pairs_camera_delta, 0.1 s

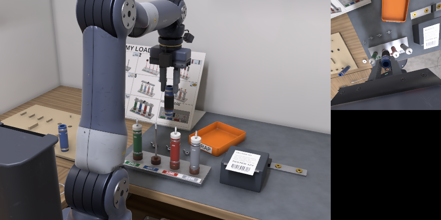R 12 -65 1123, -2 92 40, 92 17 -36, 27. Camera 652, 1 -91 -41

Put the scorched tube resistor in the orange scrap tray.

position x=+40 y=-1 z=+34 rotation rx=+0.2 ry=+0.1 rz=-0.1 grip=-27
